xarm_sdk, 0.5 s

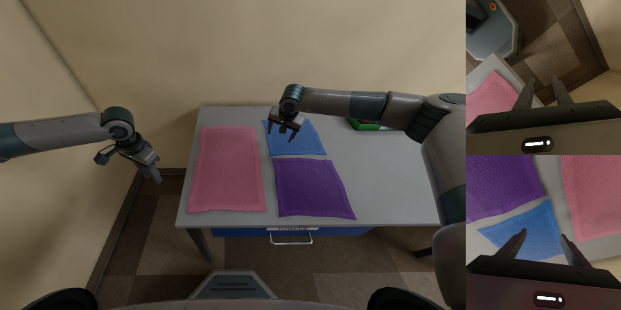R 719 -220 890, 35 -10 -93, 48 87 9, 89. L 489 302 885, 1 1 -100, 45 90 1, 44. Base. Head 0 49. Camera 134 1 1423, 66 0 -75, 0 -100 0
right.set_servo_cartesian([719.4, -219.6, 890.4, 174.8, 20.5, 149.5])
right.set_gripper_position(589)
left.set_servo_cartesian([488.7, 301.5, 884.8, 179.4, 0.3, 153.5])
left.set_gripper_position(291)
base.move(0.0, 0.0, 0.0)
head.move(-0.1, 48.7)

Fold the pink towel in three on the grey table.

right.set_servo_cartesian([635.3, -187.2, 877.4, 173.6, 14.8, 133.4])
right.set_gripper_position(499)
left.set_servo_cartesian([464.1, 259.0, 873.5, 179.4, 0.2, 136.8])
